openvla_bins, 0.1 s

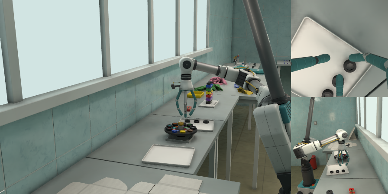R 233 100 1802, 2 98 21, 18 -21 96, 43, tips 0 -28 199, 24 14 200, -24 14 199. Base. Camera 1361, -2 -98 -21

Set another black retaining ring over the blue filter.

130 131 132 128 128 128 63 128 128 128 128 128 128 128 128 128 128 128 128
